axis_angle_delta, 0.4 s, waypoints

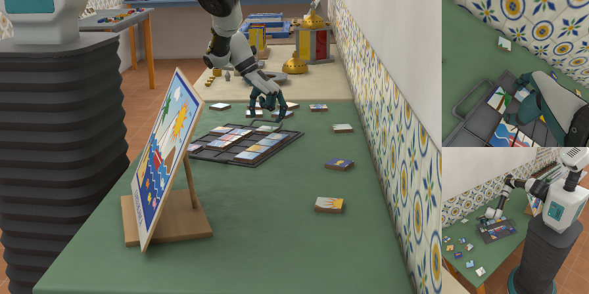R 207 -551 863, 1 10 -100, -14 -99 -10, 64, tips 15 7 124, 24 87 126, 6 86 125, -10 41 66, -21 40 59. Base. Camera -1534 -872 1341, 92 24 -31, 24 -97 -4

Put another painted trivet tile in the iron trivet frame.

position: 6.0 -16.1 0.0; rotation: -0.23 -0.02 0.97 19.1; gripper: 6.4; thumb: 0.0 0.0 0.0; index: 0.0 0.0 0.0; middle: 0.0 -0.1 0.0; ring: 0.0 -0.1 0.0; little: 0.0 0.0 0.1
base: 0.0 0.0 0.0
